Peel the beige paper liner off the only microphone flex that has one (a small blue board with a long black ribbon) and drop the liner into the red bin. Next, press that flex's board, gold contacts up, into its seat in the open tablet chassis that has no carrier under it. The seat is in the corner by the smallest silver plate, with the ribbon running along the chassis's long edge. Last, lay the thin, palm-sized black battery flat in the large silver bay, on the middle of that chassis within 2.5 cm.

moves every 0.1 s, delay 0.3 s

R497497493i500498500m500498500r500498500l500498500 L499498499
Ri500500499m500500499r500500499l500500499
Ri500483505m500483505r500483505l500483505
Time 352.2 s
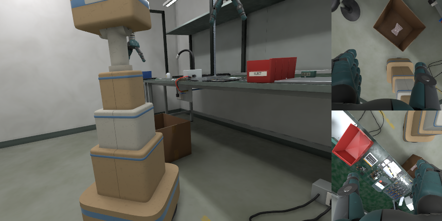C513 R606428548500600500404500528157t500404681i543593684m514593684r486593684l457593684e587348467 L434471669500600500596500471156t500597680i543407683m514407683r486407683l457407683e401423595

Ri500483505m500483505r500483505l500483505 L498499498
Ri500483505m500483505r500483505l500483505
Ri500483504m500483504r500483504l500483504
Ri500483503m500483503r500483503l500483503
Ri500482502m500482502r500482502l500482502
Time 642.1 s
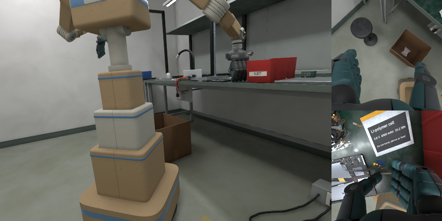C513 R623519547500600501520501402026t500473681i543524683m514524683r486524683l457524683e572432484 L377451674513590542596500471156t500597680i543407683m514407683r486407683l457407683e338422576

R499500498501500500500
hold
Rt500500501
Rt500501500
R499500499
Rt500503499i500498500m500498500r500498500l500498500
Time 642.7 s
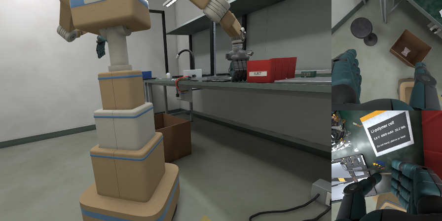C513 R623519547500600502520502402027t500472681i543524683m514524683r486524683l457524683e572432483 L377451674513590542596500471156t500597680i543407683m514407683r486407683l457407683e338422576

Rt500506500i500496500m500496500r500496500l500496500
Rt500505500
Rt500505500i500496500m500496500r500496500l500496500
Rt500505500i500496500m500496500r500496500l500496500
Rt500505500i500496500m500496500r500496500l500496500
Rt500501500i500495500m500501500r500495500l500495500
Ri500495500m500501500r500495500l500495500
Ri500494500r500494500l500494500
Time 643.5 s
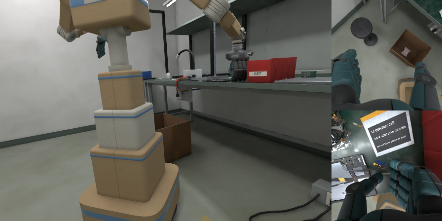C513 R623519547500600502520502402018t500476680i543520683m514520683r486520683l457520683e572432483 L377451674513590542596500471156t500597680i543407683m514407683r486407683l457407683e338422576

Rt500501499
Ri500493499r500493499l500493499
Ri500493499r500493499l500493499
hold
Rt500502499i500493499r500493499l500493499
hold
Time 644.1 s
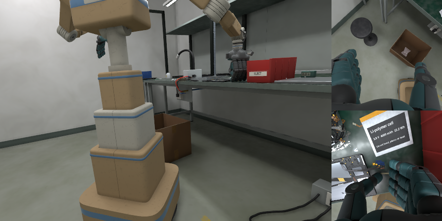C513 R623519546500600501520501402017t500474681i543517684m514517684r486517684l457517684e572432483 L377451674513590542596500471156t500597680i543407683m514407683r486407683l457407683e338422576

hold
Rt500502499i500493499r500493499l500493499
hold
Rt500504499i500498499m500498499r500498499l500498499
Rt500506498i500497499m500497499r500497499l500497499
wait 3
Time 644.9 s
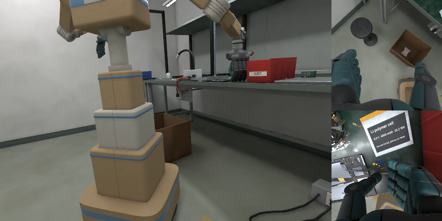C513 R623519547500600501520501402017t500472681i543515684m514515684r486515684l457515684e572432483 L377451674513590542596500471156t500597680i543407683m514407683r486407683l457407683e338422576

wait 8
R498499499
hold
R499498499
R499496499
R499495499
R499494499
R499494499
R499496499t500505499
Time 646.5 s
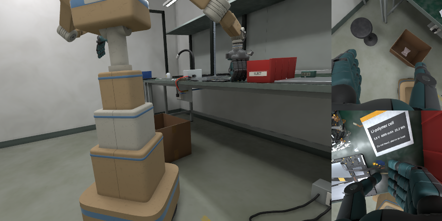C513 R623519547500600502520502402017t500472681i543514684m514514684r486514684l457514684e572432482 L377451674513590542596500471156t500597680i543407683m514407683r486407683l457407683e338422576

hold
hold
Ri500500499m500500499r500500499l500500499
Ri500502500m500502500r500502500l500502500
Rt500503500i500505500m500505500r500505500l500505500
